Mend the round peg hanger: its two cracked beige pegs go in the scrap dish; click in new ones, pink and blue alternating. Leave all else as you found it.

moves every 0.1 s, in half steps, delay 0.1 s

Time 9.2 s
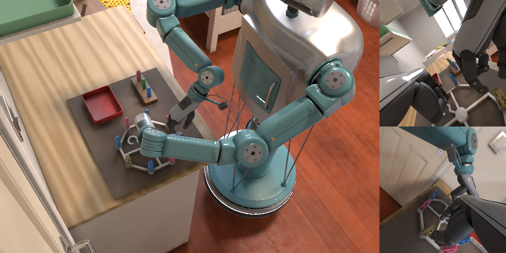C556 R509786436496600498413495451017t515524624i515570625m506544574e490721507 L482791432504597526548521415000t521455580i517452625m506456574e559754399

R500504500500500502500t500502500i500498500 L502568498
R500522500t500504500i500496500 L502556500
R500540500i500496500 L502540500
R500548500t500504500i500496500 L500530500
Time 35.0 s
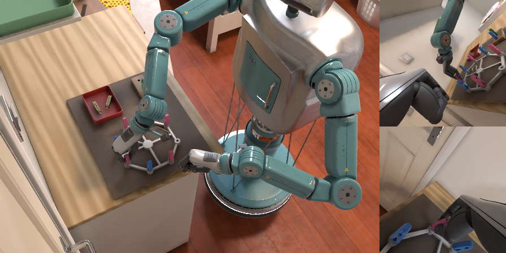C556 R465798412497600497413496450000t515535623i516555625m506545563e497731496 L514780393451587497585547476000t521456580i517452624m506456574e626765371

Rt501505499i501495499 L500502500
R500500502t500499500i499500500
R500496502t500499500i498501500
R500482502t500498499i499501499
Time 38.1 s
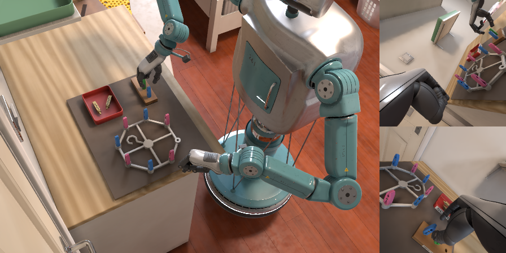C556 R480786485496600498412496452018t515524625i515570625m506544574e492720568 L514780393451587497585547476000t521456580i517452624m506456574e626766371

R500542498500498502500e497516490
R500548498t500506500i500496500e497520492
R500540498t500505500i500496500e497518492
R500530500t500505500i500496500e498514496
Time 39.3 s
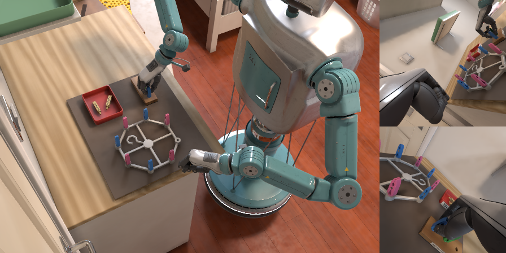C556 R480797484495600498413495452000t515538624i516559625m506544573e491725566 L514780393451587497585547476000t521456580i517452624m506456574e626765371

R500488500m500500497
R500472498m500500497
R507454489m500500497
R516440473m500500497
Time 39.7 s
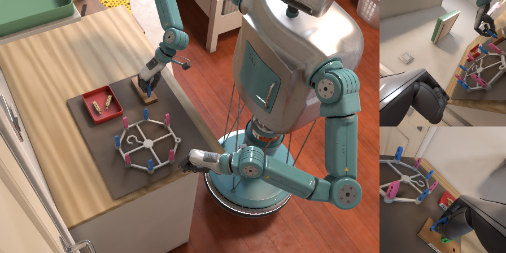C556 R481791484495600498413495452000t515539624i516559625m507544569e491722566 L514780393451587497585547476000t521456580i517452624m506456574e626765371

R528442452e478470452
R538448433m500500497e472472423
R545460421e474482401
R549472416500498500500m500500497e479488394
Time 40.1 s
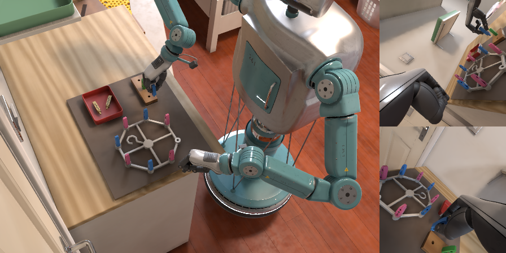C556 R488780471495600498413495452000t515539624i516559625m507544566e486717551 L514780393451587497585547476000t521456580i517452624m506456574e626765371

R551484414e487496387
R552494412m500500497e496502385
R552504412e503508388
R551516414e511516395
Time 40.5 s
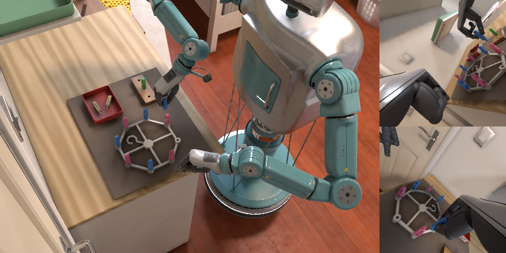C556 R499779452495600498413495451000t515539624i516559625m507544563e485717527 L514780393451587497585547476000t521456580i517452624m506456574e626765371

R547530422498498500500e518522405
R540540431e521530421
R528548454
R516548475
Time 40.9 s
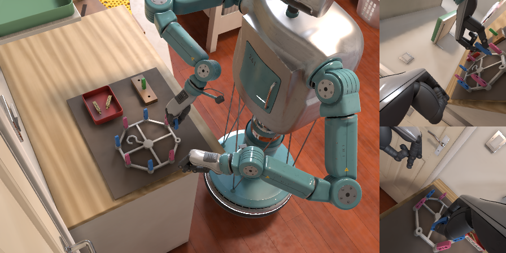C556 R507787438496600498413495450000t515539624i516559625m507544563e489723510 L514780393451587497585547476000t521456580i517452624m506456574e626765371

R507538491
R502524496
R500510500
hold
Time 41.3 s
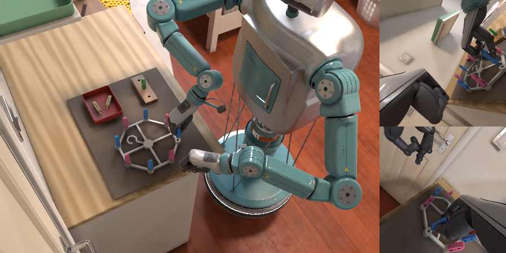C556 R508792437496600497413495450000t515539624i516559625m507544563e490727508 L514780393451587497585547476000t521456580i517452624m506456574e626765371

hold
hold
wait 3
R500502500500500502500
R502506500500502504500
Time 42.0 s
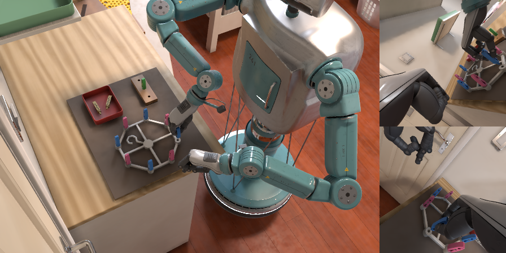C556 R508792437495600497413494450000t515539624i516559625m507544563e490727509 L514780393451587497585547476000t521456580i517452624m506456574e626765371

R504510500499504506500
R504510500499504508500
R502510500
R500512502498502504500
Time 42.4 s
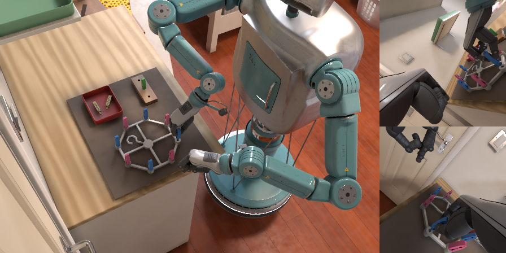C556 R509794437491600497413490452000t515539624i516559625m507544563e491729506 L514780393451587497585547476000t521456580i517452624m506456574e626765371

R500512502
R500510500500500500500
R500510500
R502512500
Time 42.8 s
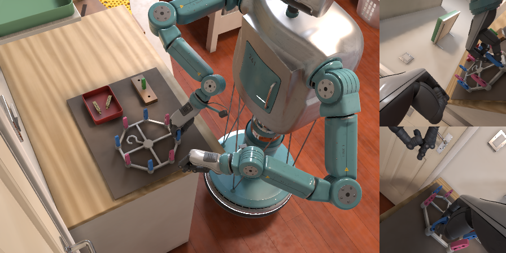C556 R508796437490599496413489453000t515539624i516559625m507544563e492731506 L514780393451587497585547476000t521456580i517452624m506456574e626765371

R502516502
R500518502e502502496
R500518504t504528487m500501500
R502522504
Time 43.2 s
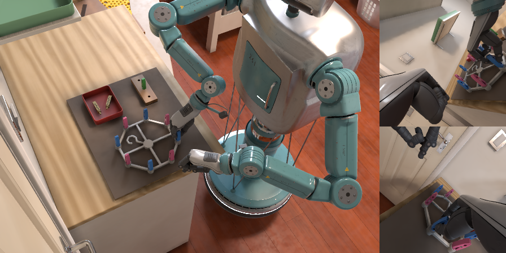C556 R509797437489599496413489453000t515539623i516559625m507544563e492731506 L514780393451587497585547476000t521456580i517452624m506456574e626765371

R502526504
R502528504t504529486
R502526504
R502530504
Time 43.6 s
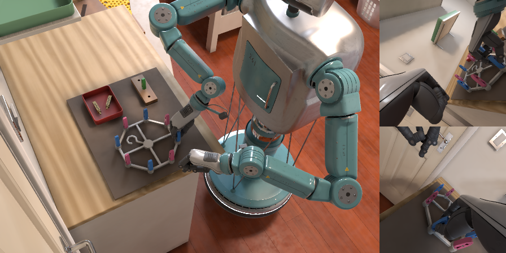C556 R509799437489599495413488453000t515539623i516559625m507545563e492732506 L514780393451587497585547476000t521456580i517452624m506456574e626765371

R501534506
R498500500502500498500
R498500500
hold
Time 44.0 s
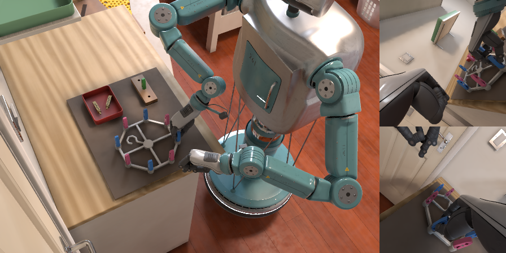C556 R508799437489599496413489453000t515540623i516560625m507545563e492732506 L514780393451587497585547477000t521456580i517452624m506456574e626765371

hold
hold
hold
R502502502502500498500t502516494i503483494
R502500502t500502500i500498500
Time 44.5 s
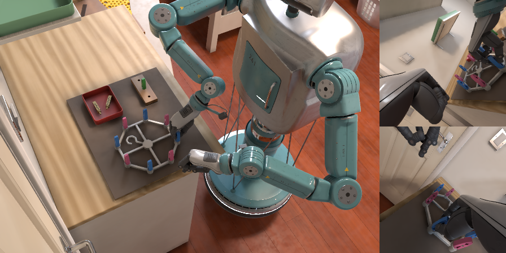C556 R508798437489599496413489453000t515540623i516560625m507545563e492732506 L514780393451587497585547476000t521456580i517452624m506456574e626765371

R502500502t500499500i500501500
R502496502t500499500i500501500
R500480502t500498499i500501499
R498460502t500498499i500502499
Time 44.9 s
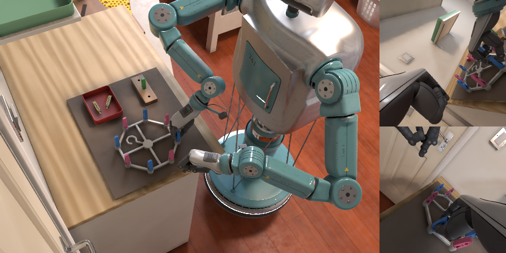C556 R509798438490599497412490453002t515537624i515563626m507545563e492731506 L514780393451587497585547476000t521456580i517452624m506456574e626765371

R494440505t501489500i500508499m500500502e491460509
R487428515t501486501i500509500m500498507e486450521
R471426532t500489501i499506500m500500506e480450545
R456434550i500501501m499500506e476454570
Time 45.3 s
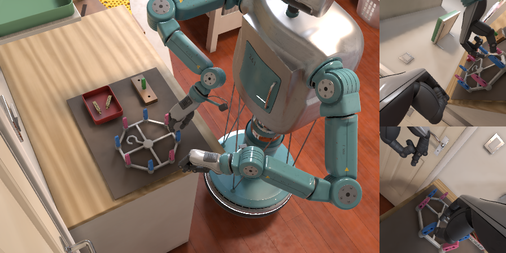C556 R507785440490599496413490453015t516527624i515570625m507544567e489722512 L514780393451587497585547476000t521456580i517452624m506456574e626765371

R442446563m499500506e476458590
R438456569m500500502e484466599
R436466573i500499500m500500502e491474606
R436474575m500500502e499482608
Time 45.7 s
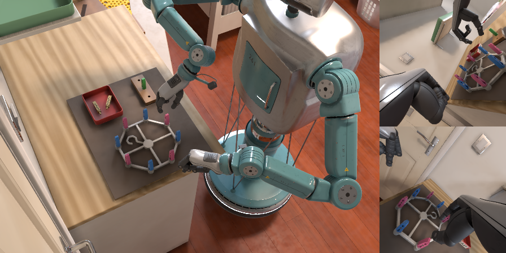C556 R495774453490599496413490453019t515524624i516570626m506544572e485714532 L514780393451587497585547476000t521456580i517452624m506456574e626765371

R436484573m500500502e505490609
R438492569e512496601
R447500560m500500501e515500582
R458506547e515504561
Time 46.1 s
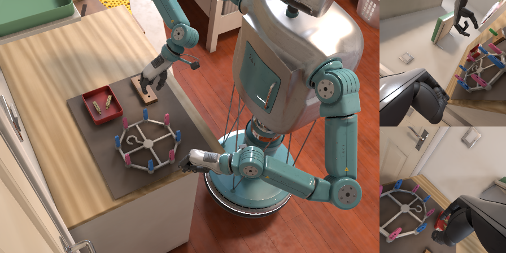C556 R481771468490599496412490453018t515524624i515570626m506544574e487713553 L514780393451587497585547476000t521456580i517452624m506456574e626765371

R474508528
R485510515
R493508507
hold
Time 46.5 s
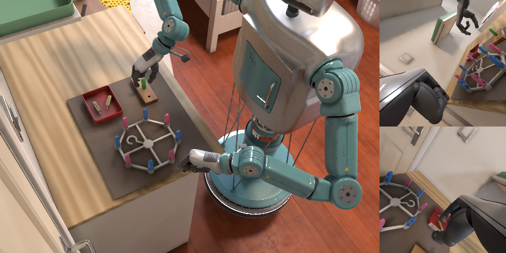C556 R477772474490599496413490453018t515524624i515570626m506544574e488714558 L514780393451587497585547476000t521456580i517452624m506456574e626765371

hold
hold
hold
hold
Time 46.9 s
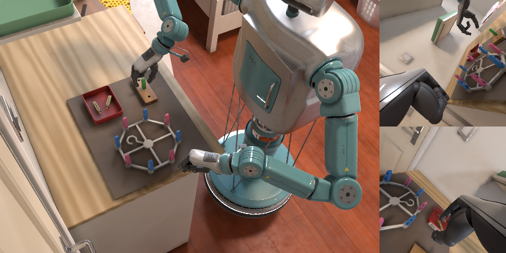C556 R476772474490599497412490453018t515524624i515570626m506544574e488714559 L514780393451587497585547476000t521456580i517452624m506456574e626765371

hold
hold
hold
hold
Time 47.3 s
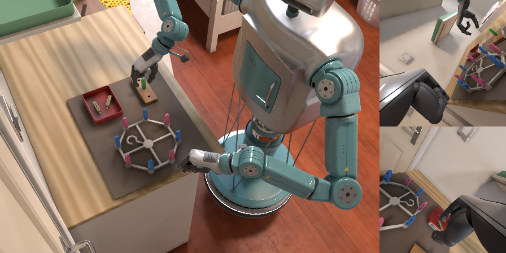C556 R476772474490599497412490453018t515524624i515570626m506544574e488714559 L514780393451587497585547476000t521456580i517452624m506456574e626765371

done
